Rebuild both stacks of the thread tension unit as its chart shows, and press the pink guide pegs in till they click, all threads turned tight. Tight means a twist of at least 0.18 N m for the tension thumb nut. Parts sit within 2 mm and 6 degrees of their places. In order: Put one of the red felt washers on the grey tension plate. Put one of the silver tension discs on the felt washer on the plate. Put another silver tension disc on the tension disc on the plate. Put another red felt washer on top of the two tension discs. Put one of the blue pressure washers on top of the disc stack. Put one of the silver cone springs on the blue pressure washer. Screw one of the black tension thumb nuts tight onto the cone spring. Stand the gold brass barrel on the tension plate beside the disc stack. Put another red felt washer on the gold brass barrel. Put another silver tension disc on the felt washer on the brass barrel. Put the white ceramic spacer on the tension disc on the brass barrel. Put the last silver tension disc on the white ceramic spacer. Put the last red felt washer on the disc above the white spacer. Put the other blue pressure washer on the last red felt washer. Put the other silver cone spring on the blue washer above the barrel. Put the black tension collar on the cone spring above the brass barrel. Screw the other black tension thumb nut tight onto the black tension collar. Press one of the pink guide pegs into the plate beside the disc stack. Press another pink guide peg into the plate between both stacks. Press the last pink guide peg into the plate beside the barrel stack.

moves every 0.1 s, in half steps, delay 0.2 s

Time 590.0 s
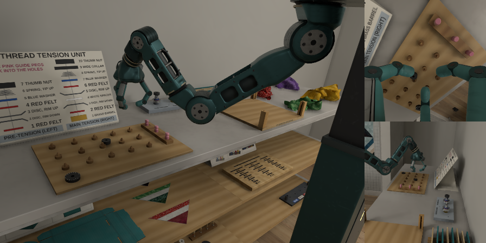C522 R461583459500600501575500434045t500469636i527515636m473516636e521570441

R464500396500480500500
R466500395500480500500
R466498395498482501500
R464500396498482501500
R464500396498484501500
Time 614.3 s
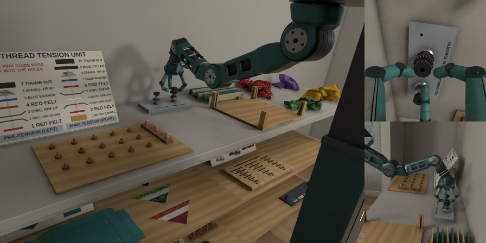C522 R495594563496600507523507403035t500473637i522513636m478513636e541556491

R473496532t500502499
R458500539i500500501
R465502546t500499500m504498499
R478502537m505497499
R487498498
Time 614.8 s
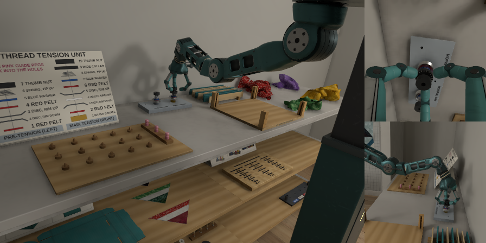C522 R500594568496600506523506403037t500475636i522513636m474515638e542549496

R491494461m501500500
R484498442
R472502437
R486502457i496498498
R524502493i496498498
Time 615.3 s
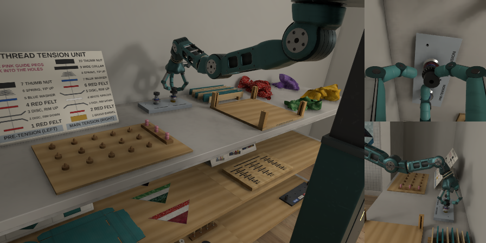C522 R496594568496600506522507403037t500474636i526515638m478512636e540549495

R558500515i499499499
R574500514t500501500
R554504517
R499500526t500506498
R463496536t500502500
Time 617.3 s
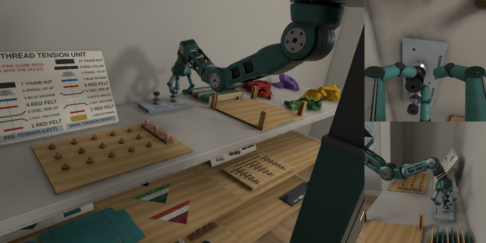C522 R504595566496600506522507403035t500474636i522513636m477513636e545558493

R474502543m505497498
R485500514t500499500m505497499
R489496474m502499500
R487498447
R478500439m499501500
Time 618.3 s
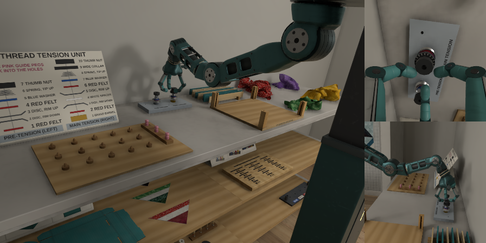C522 R493594563496600506522507403035t500474636i523513637m478513636e540555491

R523502519t500507498
R475498533t500503499
R458498539
R464500545t500499500m504498499
R476502538m505497498
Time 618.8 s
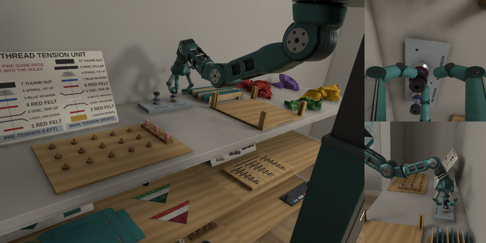C522 R502595568496600505523506403037t500475636i522513637m474515637e543553495

R488500503
R490496464
R498498454m500500501
R507500468
R511502487
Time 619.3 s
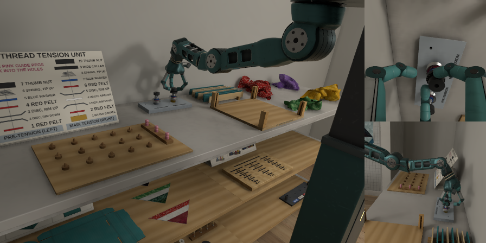C522 R496595573496600505522506403035t500474636i522513636m478513636e539545497

R509502495i498499499
R505500501m500500499
hold
R500498500
hold
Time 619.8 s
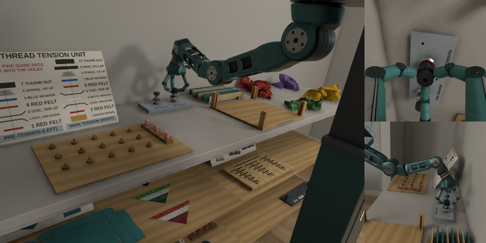C522 R498595567496600506522507403035t500474636i522513636m478513637e541552494

R498500501
R490500503
R479500503
R472500480
R474500460
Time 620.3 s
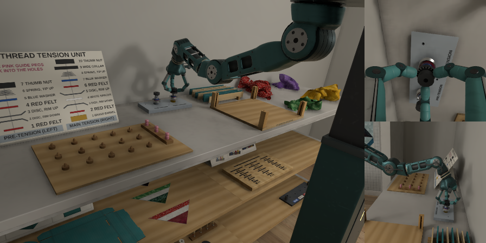C522 R497595567496600506522507403035t500474636i522513636m478513636e541551494

R501502474
R539500503
R564500513
R571502514t500503499
R532502518t500507497
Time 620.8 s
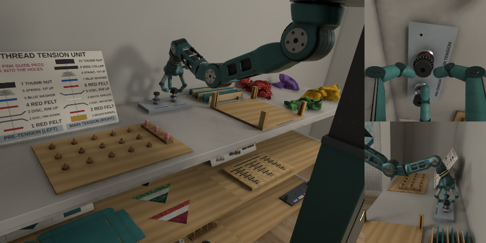C522 R495595563496600506522507403035t500473637i522513636m478513636e541555492

R478498529
R459498536t500501500
R464500545t500499500
R474502543m505497498
R486500511
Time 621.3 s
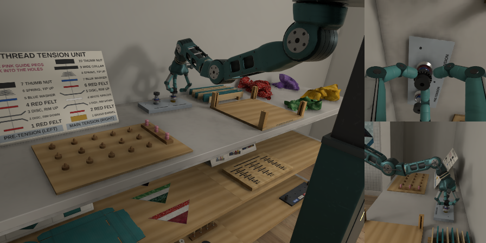C522 R501594568496600505523506403037t500475636i522513636m474515637e542550496

R492496470i501500500m501499500
R487500447
R479500441
R477502446i497498499m499500500
R508502479i495497498
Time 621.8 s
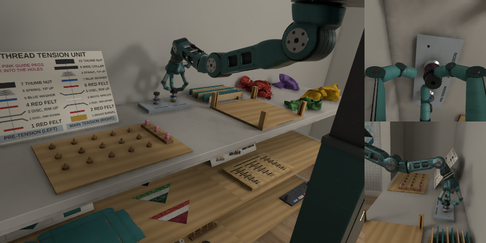C522 R496594569496600506522507403037t500474636i525515637m478512636e540548495

R546502507i498499499
R567500516
R567502516t500504499i500500501
R521500520t500507498
R475496533
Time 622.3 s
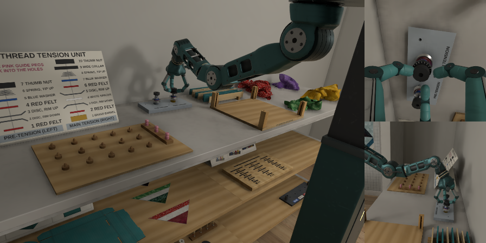C522 R499595565496600507523508403039t500468638i522513636m478513636e543557492

R459500536
R462500546t500499500
R475502540t500499500m505497498
R488498507
R491496468m501499500
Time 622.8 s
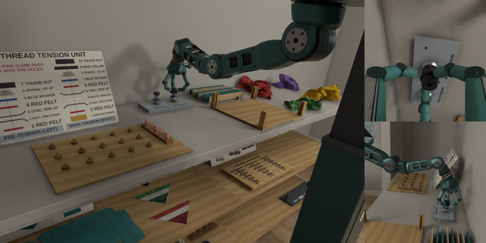C522 R498595570496600506523507403037t500475636i522513637m474515637e541545497

R486498445
R476500440i500500499
R478504448
R511504479i495497497
R548502506i498499499
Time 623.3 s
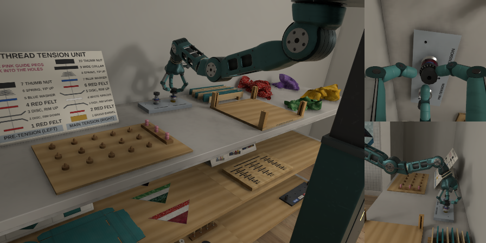C522 R495594566496600506522507403037t500474636i526515638m478513636e539551493

R567498516
R565500515499498498500
R514500515497490499500t500508497
R464494514500484500500
R460498507t500501499
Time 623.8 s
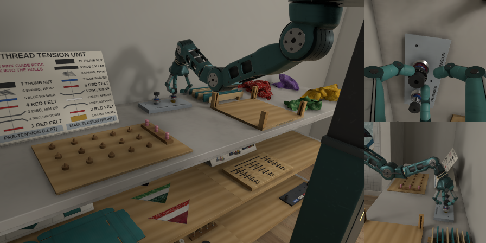C522 R503595565496600506524507403036t500472637i522513636m478513636e545559492

Rt500499500
R499502503500500500500
hold
R504498500t500504500i497498500m504498500
Rt500505500i496498500
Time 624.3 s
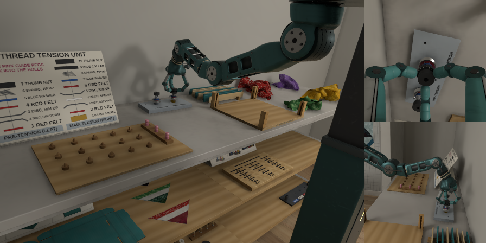C522 R497595567496600506531506405035t500474636i522513636m478513636e542553494

Rm504498500
Rt500499500i496498500m504497500
Rt500500499i499499499m502499499
Rt500505497i492496495m508496495
Rt500509495i488493492m512493491
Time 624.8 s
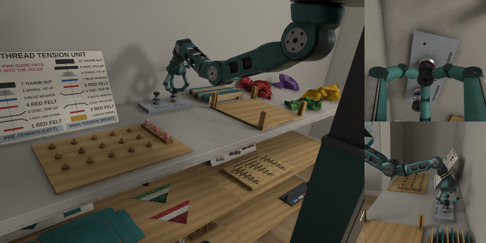C522 R498595567496600506531507405027t500477636i519511636m482511637e542553494

hold
R500500500500510500500i490494493m510494493
R500498500499534503500
R500498500499554503500i490494494
R498498501498562504500t500508496m511493493
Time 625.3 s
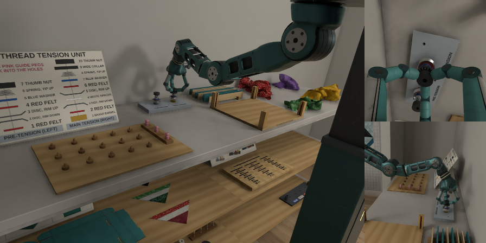C522 R498595567496600506528506404024t500479635i518510635m483510636e542553494

R500498500498562504500t500509495i488493492m513492491
R500498500498564504500t500510494i486492491m514491490
R500498500498554501500t500511494i486491490m515491489
R500498500500530500500
hold
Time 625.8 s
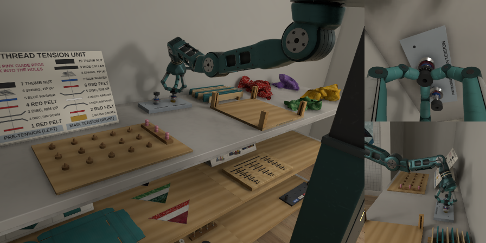C522 R498595567496600506475504403024t500479635i517510635m483510636e536543495

hold
hold
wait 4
R500496500498502501500t500506497i491494495m509494494
R500494500t500501499i498499499m502499499
Rt500499500i501500500m499500500
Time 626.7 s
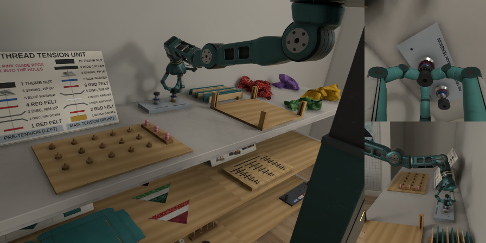C522 R498595567497600506463505407024t500479635i517510635m483510636e534538496

R500494500t500499500
Rt500498499i501501499m499501499
Rt500498499i501501499m498501499
Rt500496499i502501499m497502499
Rt500498500i502501499
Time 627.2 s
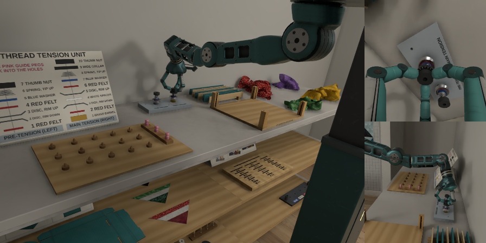C522 R498594567496600506462504407028t500477636i520511636m481511637e534537496

Ri502501500m497502500
Rt500500501i501501501
R502502499
Ri501501501
Rt500500501m500500501
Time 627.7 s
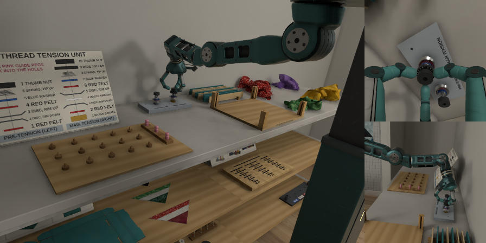C522 R498594567496600506462504407035t500474635i522513635m477513636e534537496

hold
hold
R500500500502468499500
R500500500502436496500
R502502499504420495500
R500500500504418495500i500500501m501500500
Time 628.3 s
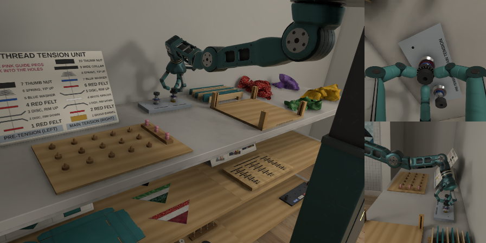C522 R498594567496600505477504403036t500474636i523513636m477513637e535541495

R501502502503444498500
R501502502500476500500
hold
R500502500500500500500
R500502500t500502500i498499500m502499500
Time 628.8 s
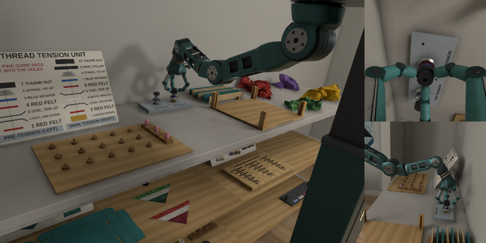C522 R498594567496600506525506403036t500474637i523513637m478513637e541552494

Rt500505500i495497500m505497500
hold
Rt500504500i495497500m505497500
Rt500499500i499500500m501500500
Rt500503497i494497496m506497496
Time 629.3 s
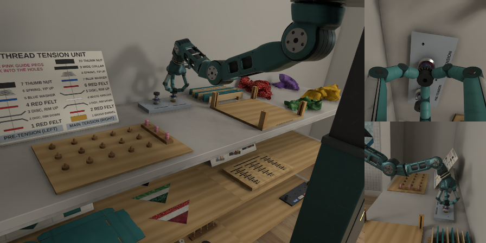C522 R498595567496600506524507403027t500478637i519511637m482511637e541552494

Rt500508494i488493491m512493491
Rt500512492i483490487m517490487
R500498500500502500500
R500498500499520503500i485491489m515491489
R500498500499542503500
R500498500499554503500
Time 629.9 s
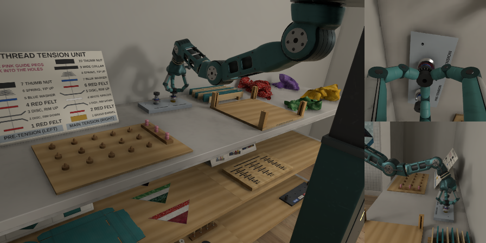C522 R498595567496600506524506403024t500479635i517510635m483510635e541553494

R500498500498556504500
R500498500498558504500
R500498500497558502500
R502496499498540501500
hold
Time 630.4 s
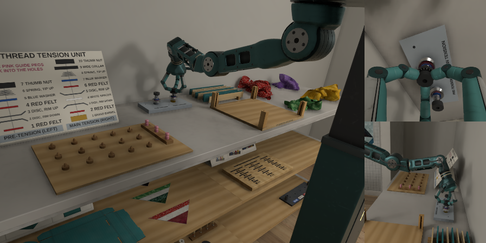C522 R498595567496600506479505402024t500479635i517510635m483510636e537545495

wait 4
R502494499
hold
hold
R502492499t500507497i490494494m510493493
Rt500502499i497498499m503498499
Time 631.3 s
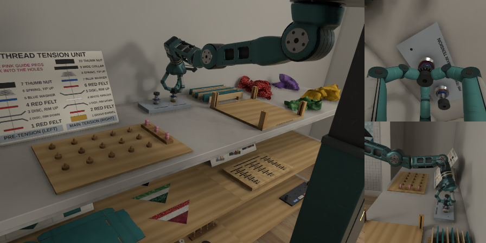C522 R498595567496600505463504407024t500479635i517510635m483510636e535538496

R502490499t500499500i501500500m500500499
Rt500499499m499500499
Rt500498499i501501499m499500499
Rt500498499i501501499m499501499
Rt500496500i503502499m498501499
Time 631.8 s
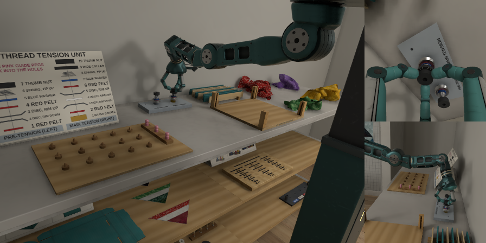C522 R498594567496600506463504407028t500477635i519511636m481511637e535538496

Rt500498500m498501499
Rm497501500
Rt500500501i502501501
R500502500
R497504499t500499501
hold
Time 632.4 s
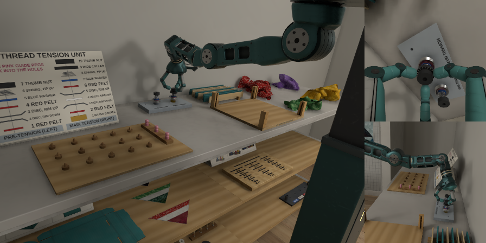C522 R498594567496600506463504407034t500474635i522513635m478513636e535538496

hold
hold
R502472499
R498446497t500503500i498499500m502499500
R475442478501490502500t500505500i496498500m504498500
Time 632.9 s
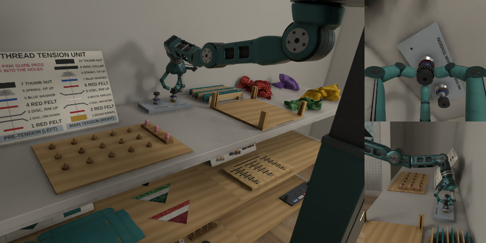C522 R498594567496600506463504407036t500473636i523513636m477513636e534538496

R451456452503480501500t500505500
R432478433503472501500t500504500i496498500m504498500
R425494424503468501500t500503500i497498500
R425500417503466501500t500500499i498499499m502499499
R430500414503464501500t500504497i492496496m508496496
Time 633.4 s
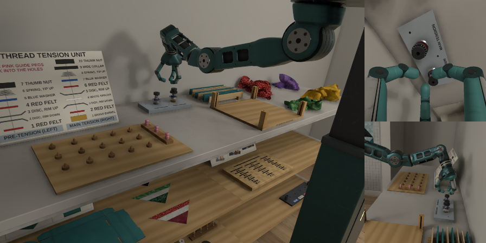C522 R489583559494600507474505403027t500479636i519511636m481511636e531543491

R439500408504464502500t500499500i499499500m501499500
R445500403504464502500t500504498i494497497m505497497
R453500398504462502500t500499502i503502502m497502502
R464500396504462502500
R478502392504462502500m497502503
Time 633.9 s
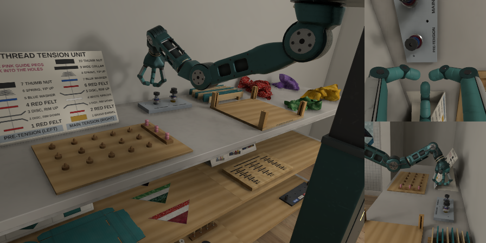C522 R471583535491599508507509401018t500481635i514508634m486508634e525555476

R491502391504464502500
R507502391504464502500
R519500391504464502500
R533500395503466501500
R544500397503468501500
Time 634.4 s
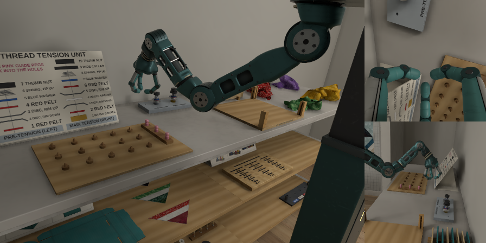C522 R466583506485598509540515409022t500480636i517510636m483510637e527570461

R554500403504468502500
R560500406504470502500
R569502413503472501500
R574504417502472499500
R572514425501472497500
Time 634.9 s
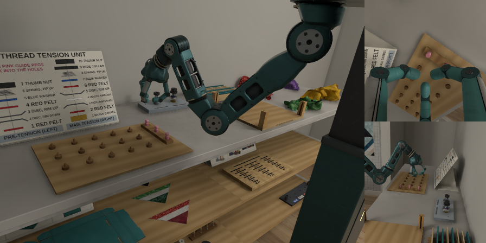C522 R478583479480598509564520426022t500480636i517510636m483510637e537583448

R565526433500476493500
R545546455496486481500
R521560476490494471500
R505560492489498469500
R500548500491500477500
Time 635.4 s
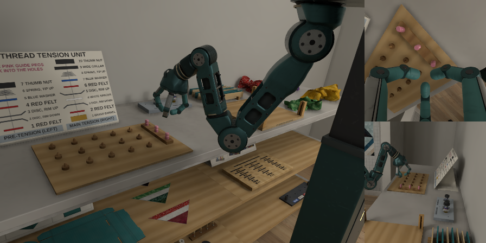C522 R494586461481598507579520442022t500480636i517510636m483510637e550592439

R500526500495502487500
R500508500
hold
hold
hold
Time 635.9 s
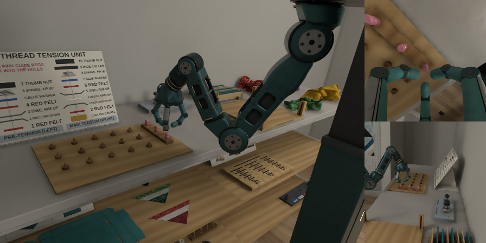C522 R496598459500600500581500442022t500480636i517510636m483510637e550592439

hold
R501498502
hold
hold
R498500501
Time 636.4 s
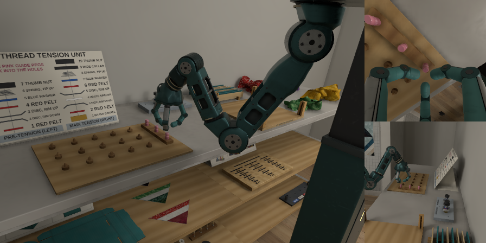C522 R496598459500600500581500442022t500480636i517510636m483510637e550592439

hold
R500502500
R502516499
R502530499
R499538498
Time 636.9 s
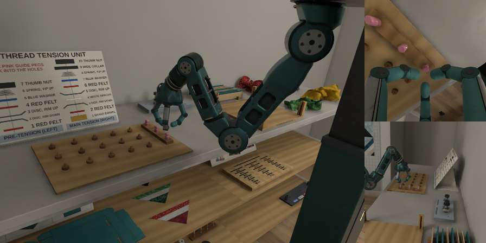C522 R496598459500600500581500442022t500480636i517510636m483510637e550592440

R500540500
R500530500
R500518500
R500508500
R500504500
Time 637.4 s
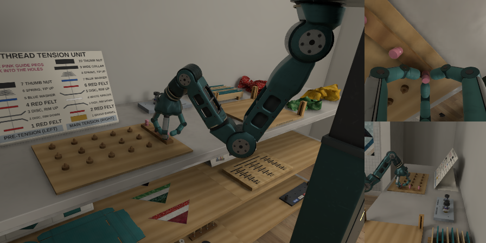C522 R496607459500600500581500442022t500480636i517510636m483510637e557595438

hold
hold
Rt500503500i498499501m503498500
Rt500505500i496498501m505497500
Rt500505500
Rt500504500i495497500m505497500
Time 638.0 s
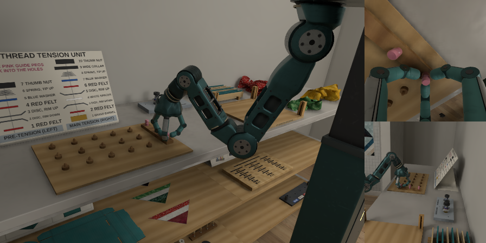C522 R496608459500600500581500442021t500481636i517510636m484509637e557595438

Rt500504500i495497499m505497499
Rt500499500i499499499m501499499
Rt500502497i495497495m505497495
Rt500506495i490494492m510494492
Rt500509494i487492490m513493490
